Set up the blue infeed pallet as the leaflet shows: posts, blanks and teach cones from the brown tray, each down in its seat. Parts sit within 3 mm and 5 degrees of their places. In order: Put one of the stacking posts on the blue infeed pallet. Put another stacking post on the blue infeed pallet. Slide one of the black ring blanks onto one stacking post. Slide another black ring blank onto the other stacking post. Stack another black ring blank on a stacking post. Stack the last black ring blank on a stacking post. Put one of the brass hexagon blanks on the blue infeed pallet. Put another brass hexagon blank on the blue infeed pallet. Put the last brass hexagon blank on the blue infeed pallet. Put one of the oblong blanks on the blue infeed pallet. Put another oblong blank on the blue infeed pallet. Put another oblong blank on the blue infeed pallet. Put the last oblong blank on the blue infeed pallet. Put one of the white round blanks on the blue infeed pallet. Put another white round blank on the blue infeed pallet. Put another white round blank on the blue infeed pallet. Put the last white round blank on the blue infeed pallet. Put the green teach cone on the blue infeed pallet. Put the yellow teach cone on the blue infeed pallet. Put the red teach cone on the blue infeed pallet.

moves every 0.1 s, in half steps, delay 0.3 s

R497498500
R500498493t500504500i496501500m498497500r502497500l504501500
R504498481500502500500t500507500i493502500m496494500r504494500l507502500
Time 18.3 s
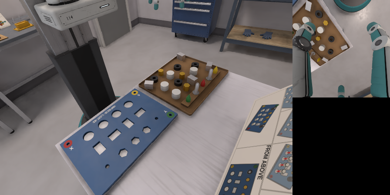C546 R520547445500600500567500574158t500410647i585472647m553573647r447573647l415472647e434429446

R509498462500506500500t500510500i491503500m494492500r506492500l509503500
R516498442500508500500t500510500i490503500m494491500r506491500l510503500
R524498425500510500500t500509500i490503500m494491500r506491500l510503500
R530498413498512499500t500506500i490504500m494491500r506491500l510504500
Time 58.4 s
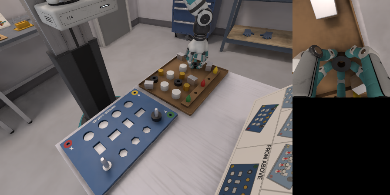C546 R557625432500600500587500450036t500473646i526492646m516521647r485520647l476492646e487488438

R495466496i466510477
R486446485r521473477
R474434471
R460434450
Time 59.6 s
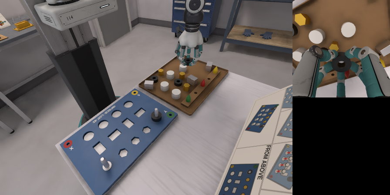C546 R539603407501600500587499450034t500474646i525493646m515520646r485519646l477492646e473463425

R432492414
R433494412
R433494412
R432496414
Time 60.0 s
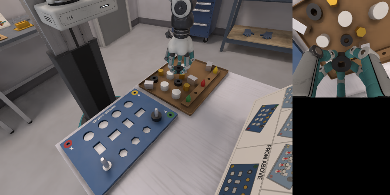C546 R524600387501600500587499450034t500474646i525493646m515520646r485519646l477492646e465458415

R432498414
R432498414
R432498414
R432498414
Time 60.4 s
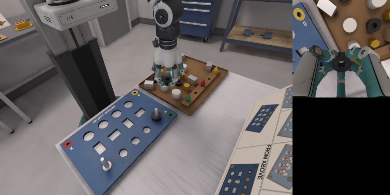C546 R512599370501600500587499450034t500474646i525492646m515520646r485519646l477492646e458457405

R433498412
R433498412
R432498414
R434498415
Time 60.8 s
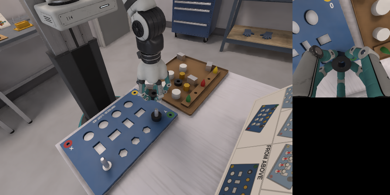C546 R495600348501600500587500450034t500474646i525492646m515520646r485519646l477492646e450458395

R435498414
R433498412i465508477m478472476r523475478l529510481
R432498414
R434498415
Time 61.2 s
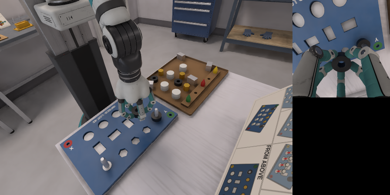C546 R481599329501600500587500450034t500474646i525492646m515520646r485519646l477492646e442461386

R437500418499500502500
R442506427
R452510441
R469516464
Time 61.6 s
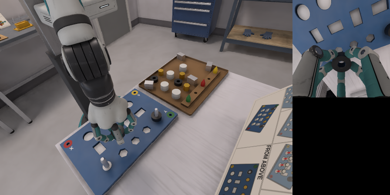C546 R466599309501600500587500450034t500474646i525492646m515520646r486520646l477492646e434467377

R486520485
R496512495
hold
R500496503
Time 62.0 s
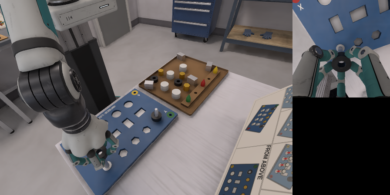C546 R456602296500600501587500450034t500474646i525492646m515520646r486520646l477492646e429475370

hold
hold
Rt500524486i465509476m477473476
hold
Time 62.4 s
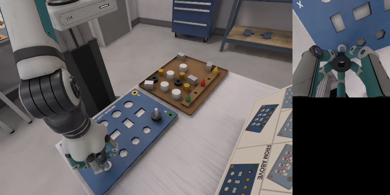C546 R455604295500600500587500450034t500474646i525492646m515520646r486520646l477492646e429477369

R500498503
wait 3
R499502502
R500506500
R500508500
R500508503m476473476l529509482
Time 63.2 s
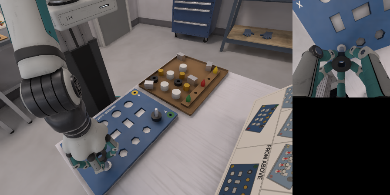C546 R456604295500600500587500450034t500474646i525492646m515520646r486520646l477492646e429477370

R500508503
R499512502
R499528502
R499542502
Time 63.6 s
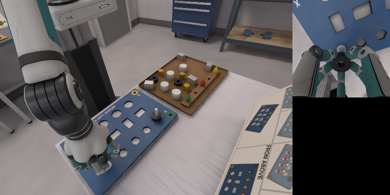C546 R456606295500600500587500450034t500474646i525492646m515520646r486520646l477492646e429478369

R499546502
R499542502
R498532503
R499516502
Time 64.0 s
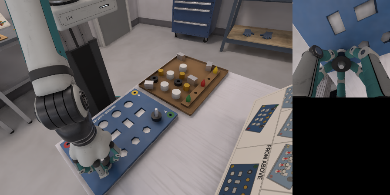C546 R456614295500600500587500450034t500474646i525492646m515520646r485520646l477492646e430483367

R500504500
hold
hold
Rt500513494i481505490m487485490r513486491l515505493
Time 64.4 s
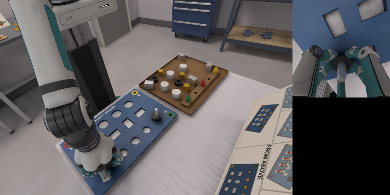C546 R456620295500600500587500450034t500474646i525492646m515520646r485520646l477492646e430488366

Rt500499500i499500500m500499500r500499500l501500500
Ri501500500m500501500r500501500l499500500
hold
Rt500500499m500500499r500500499l500500499
Rt500499500i500500499m500501500r500501500l500500499
Rt500498500i502499500m501502500r499502500l498499500
Rt500498500m501502500r499502500
R500492503
R499478502m501502500r499502500l498500500
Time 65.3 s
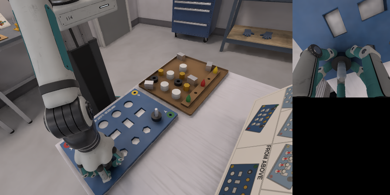C546 R456620295500600500587500450039t500471646i527492646m517522646r484521646l475491646e430489366

R499458502r499502500l498500500
R499438502
R502436507
R506444512500502500500l499500500
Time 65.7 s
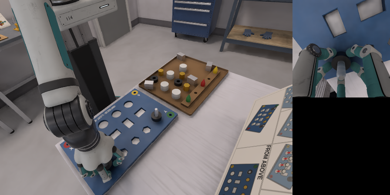C546 R456619295500600500587500450043t500470646i529491646m517524646r483523646l473491646e430487366

R518458529500506500500
R536470552500510500500t500499501
R549482572502514501500
R556488582503516500500
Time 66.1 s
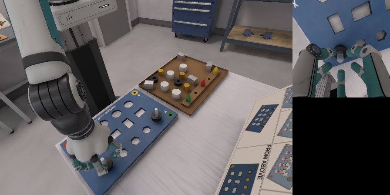C546 R456606296500600499586500449045t500470646i529491646m518525647r482525647l471491646e429477370

R561492586501518498500
R561496588500518500500
R560498587500518500500
R560498587501518498500
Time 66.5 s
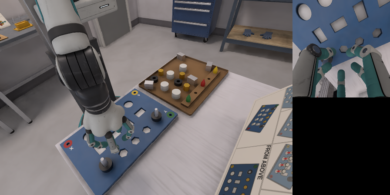C546 R467601310500600500581500441046t500469647i529491646m518525647r482525647l471491646e435468377

R560498587501518498500
R560498587500518500500
R561498586500516500500
R561498586501516498500
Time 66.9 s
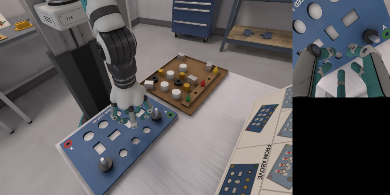C546 R480601329500600500571500430046t500469647i529491646m518525647r482525647l471491646e442462385

R558498586501518498500
R558498586501518498500
R559500584503518500500
R559502584503518500500
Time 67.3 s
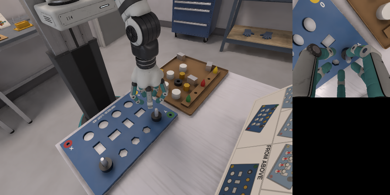C546 R493601346500600499563500422046t500469647i529491646m518525647r482525647l471491646e450458395

R559504584500518500500
R558508586500516500500
R559514584501516498500
R558520583501518498500
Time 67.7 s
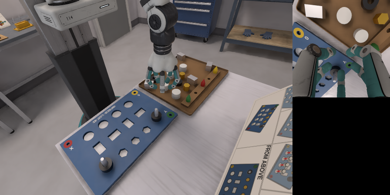C546 R508601368500600500549500413046t500469647i529491646m518525647r482525647l471491646e458457405

R551528576501516498500
R540538560501512498500
R526542539501508498500
R511536518
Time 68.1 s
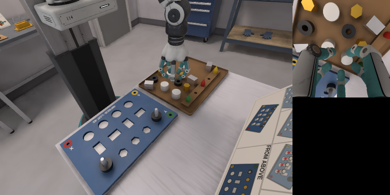C546 R522605387499600500537500407046t500469647i529491646m518525647r482525647l471491646e467461414

R502522507
hold
R497500500
hold
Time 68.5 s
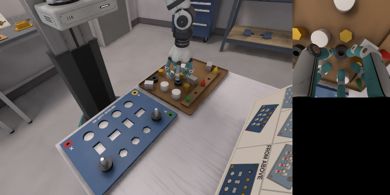C546 R528614397500600500531500405046t500469647i529491646m518525647r482525647l471491646e473468418

hold
hold
hold
R495498496
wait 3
